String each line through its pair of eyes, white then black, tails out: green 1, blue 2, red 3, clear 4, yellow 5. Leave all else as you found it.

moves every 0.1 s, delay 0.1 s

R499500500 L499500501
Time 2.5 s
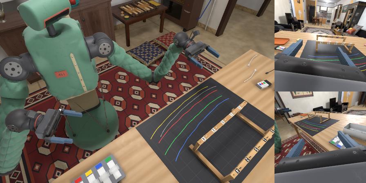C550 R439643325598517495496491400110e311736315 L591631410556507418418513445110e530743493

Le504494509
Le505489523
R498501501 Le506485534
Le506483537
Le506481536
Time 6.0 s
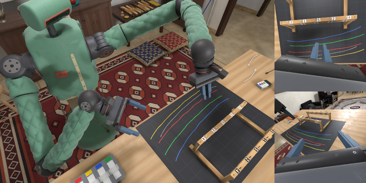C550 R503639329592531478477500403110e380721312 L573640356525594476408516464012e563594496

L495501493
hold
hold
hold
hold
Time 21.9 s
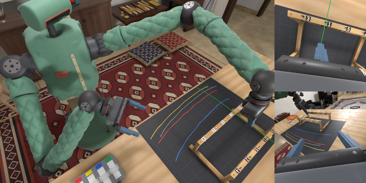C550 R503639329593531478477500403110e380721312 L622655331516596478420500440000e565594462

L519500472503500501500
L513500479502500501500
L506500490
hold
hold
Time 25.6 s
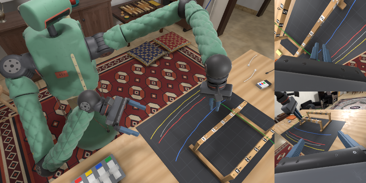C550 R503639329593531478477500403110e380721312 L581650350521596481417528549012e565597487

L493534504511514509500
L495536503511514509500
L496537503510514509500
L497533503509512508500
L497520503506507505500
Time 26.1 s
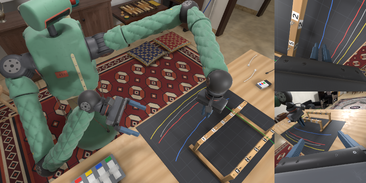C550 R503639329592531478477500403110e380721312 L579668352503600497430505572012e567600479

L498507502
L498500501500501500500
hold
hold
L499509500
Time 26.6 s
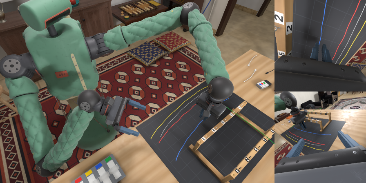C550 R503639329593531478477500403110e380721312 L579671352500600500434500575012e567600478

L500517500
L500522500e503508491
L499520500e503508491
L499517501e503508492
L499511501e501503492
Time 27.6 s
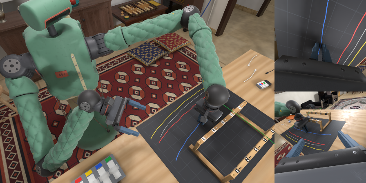C550 R503639329593531478477500403110e380721312 L579681352500600500434500575012e569603476

hold
hold
L499501501
L499500501
L498495502
L496488504500499500500
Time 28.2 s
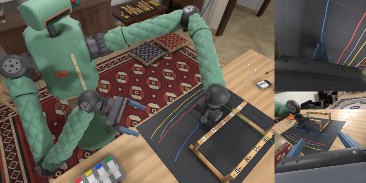C550 R503639329592531478477500403110e380721312 L579681352500600500434500575000e569603476

L491478510499496500500
L485472518499491500500
L479469526498486500500
L474470530498482500500e498504530
L471471530498480500500e498507530
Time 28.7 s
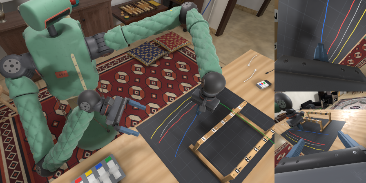C550 R503639330593531478477500403110e380721312 L571668362500600497421502561000e567603489

L470471529498480501500
L470472528498480501500
L470474527498480501500
L471479526498480501500
L474484524498479501500
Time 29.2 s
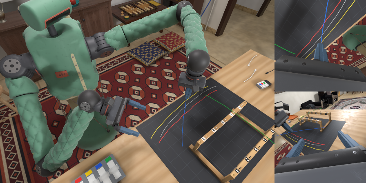C550 R503639329593531478477500403110e380721312 L556654375501600493405503530000e565608505

L478491520498479501500e500513513
L482496517498480501500e500512510
L483500516498480501500e499510510
L482500516498480501500e499511510
L482500516498480501500
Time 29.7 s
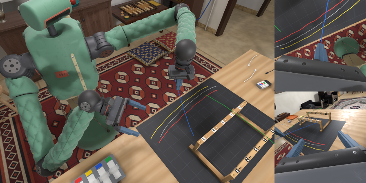C550 R503639329593531478477500403110e380721312 L547652384503599489400502494000e565616513

L482502517498480500500
L484503514498481500500
L486505511498482501500
L494507503499486501500
L500509496499490500500
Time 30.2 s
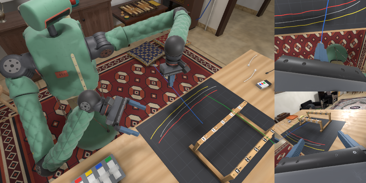C550 R503639329593531478477500403110e380721312 L541654390506599487407500462000e565622518

L505508491500495500500
L505505490
L504502493500500500500
hold
hold
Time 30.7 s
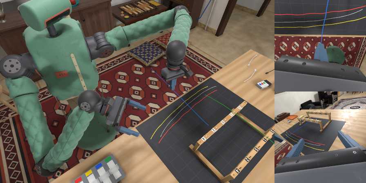C550 R503639329593531478477500403110e380721312 L543656386506599487409500458000e565619515

hold
L500501499498499499500
L500502496497498498500
L501502495496497498500
L501501495496497498500
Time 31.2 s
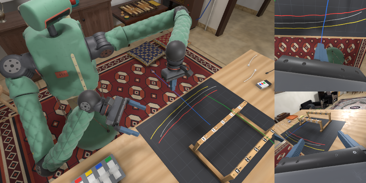C550 R503639329592531478477500403110e380721312 L544656385508598484410500456000e565620516

hold
hold
hold
L499501500
L500501499
L501501497
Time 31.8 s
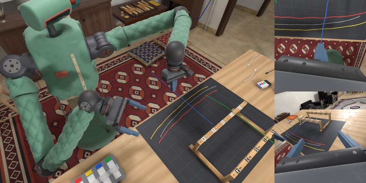C550 R503639329593531478477500403110e380721312 L544657384509598482411500455000e565620516

L502501496
L502502496
L502502496
L503501496
L504501495
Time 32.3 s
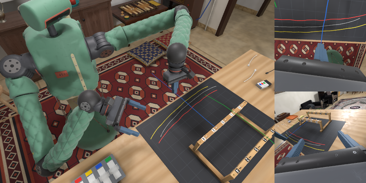C550 R503639329592531478477500403110e380721312 L546658381509598482411500455000e565618514

L506501493e502495492
L508501490e502491489
L512501486
L516500480
L519501476500501500500
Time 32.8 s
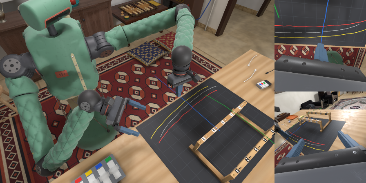C550 R503639329592531478477500403110e379721312 L552658375509598482411500455000e565613509

L521500473
L521499471
L520498471500500500500e500478469
L518499473e501484470
L516499476e500486473
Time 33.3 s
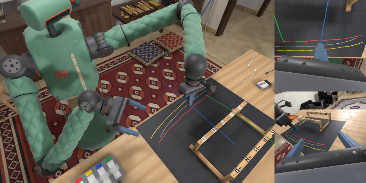C550 R503639329592531478477500403110e380721312 L563658361508598483410500455000e565602496

L511499482
L506499488
L503499495
hold
hold
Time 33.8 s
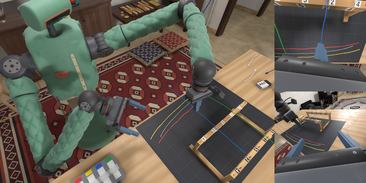C550 R503639329593531478477500403110e380721312 L567658355509598483410500455000e565598491

hold
L499500499
L500499498
L501499496
L502499495
L503499494
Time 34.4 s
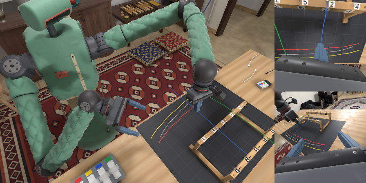C550 R503639329593531478477500403110e380721312 L568657353509598483411500455000e565597489

L503499495
L502499495
L502499495
L503498491501499500500
L505497486502497501500
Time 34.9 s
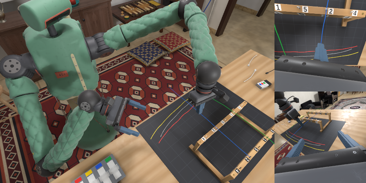C550 R503639329592531478477500403110e380721312 L570657350509598483411500455000e565595486

L508496479503496501500
L511496475503496501500e497487461
L514495472503496501500e497489459
L515497475502497501500
L513497480501499501500
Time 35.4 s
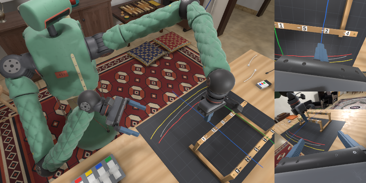C550 R503639329592531478477500403110e380720312 L577655338507599489414500449000e563589470

L508498487
L504499494500500500500
hold
hold
hold
L498500500500500500516
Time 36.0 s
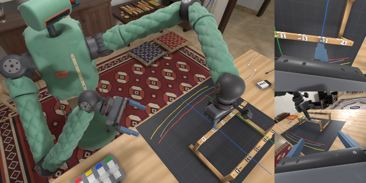C550 R503639329592531478477500403110e380720312 L579655334506599489414500449000e562588466

hold
hold
hold
hold
hold
hold
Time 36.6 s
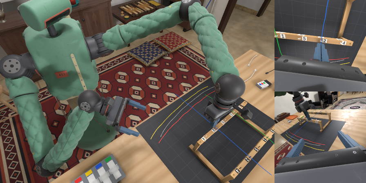C550 R503639329593531478477500403110e380720312 L579655334506599489414500449016e562588465

hold
L499496500499499499500
L499490498497498497500
L502487494494497496500
L506490490492496495500
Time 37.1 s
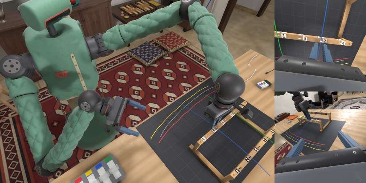C550 R503639329593531478477500403110e380720312 L580652333509599487415500448016e562586467

L509496486491495494500
L510501485491495494500e501504492
L508506488492496495500e502506493
L505511494495497496500e503507494
L501511498497498497500
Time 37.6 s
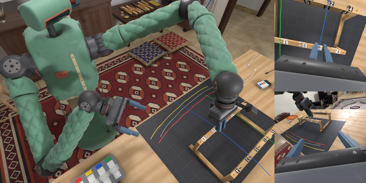C550 R503639329592531478477500403110e380721312 L584652327519595474419500441016e562588467

hold
hold
hold
hold
hold
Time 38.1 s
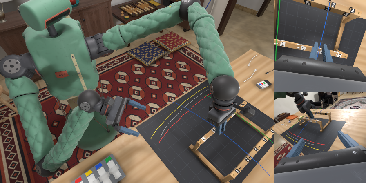C550 R503639329593531478477500403110e380721312 L585654326521594473420500440016e563588467

hold
L499500501500500500484
hold
hold
hold
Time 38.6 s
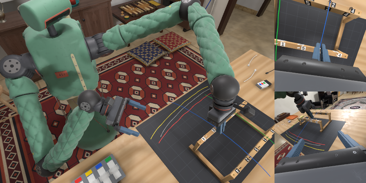C550 R503639329593531478477500403110e380721312 L585655326521594473420500440000e563588467

hold
L503500494
L511500483502500501500
L517500474503500502500
L519501471503500502500
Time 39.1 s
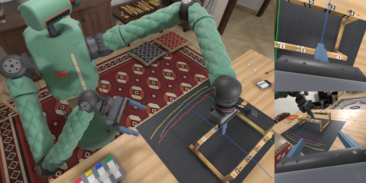C550 R503639330592531478477500403110e380721312 L588654322519595474420500440000e562587459

L519500473503500502500
L519499473502500502500e496508455
L519499473502500502500e496511454
L519501474503500502500e494512453
L513500479
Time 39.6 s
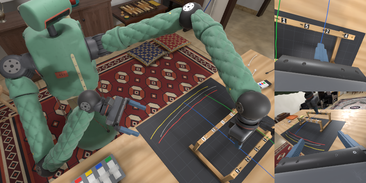C550 R503639329592531478477500403110e380720312 L599655307515597480420500440000e559589440

L505500490
hold
L499499502
hold
hold
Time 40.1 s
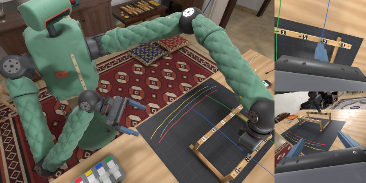C550 R503639330593531478477500403110e380720312 L602655303514597481420500440000e559590436

L498500500
hold
hold
L499500501
hold
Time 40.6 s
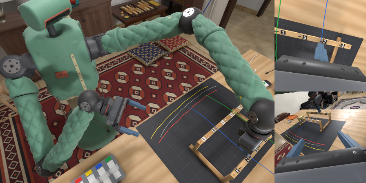C550 R503639329593531478477500403110e380720312 L602655303515597481420500440000e559589436

hold
hold
L498500501500500500512
hold
hold
L499500500
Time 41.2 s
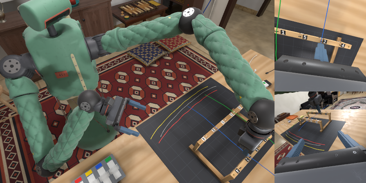C550 R503639329593531478477500403110e380720312 L601655303514597481420500440010e559590436

hold
hold
L498493502500502499500
L496479506498507496500
L492471512498513494500
